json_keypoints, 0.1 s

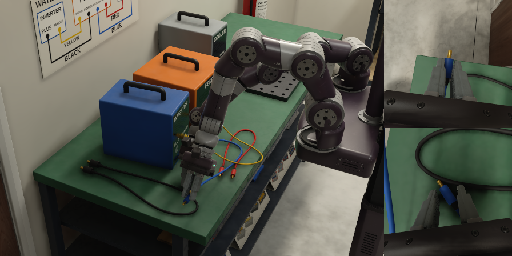R 436 286 901, -14 61 -78, 98 21 -1, 32. L 369 424 984, 2 60 -80, 100 -3 0, 14. Base. Camera -159 1493 2019, 37 -75 -55, -89 -45 2
{"right": {"points": [452.4, 212.5, 994.6, 410.5, 280.3, 901.1, 461.8, 291.1, 900.7]}, "left": {"points": [367.1, 351.9, 1080.1, 386.5, 423.0, 983.9, 352.1, 424.2, 984.0]}, "base": [0.0, 0.0, 0.000]}

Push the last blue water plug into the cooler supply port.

{"right": {"points": [452.1, 213.4, 990.9, 410.6, 281.6, 897.6, 461.9, 292.3, 897.3]}, "left": {"points": [367.0, 351.9, 1080.3, 379.3, 423.3, 984.0, 359.3, 423.9, 984.1]}}
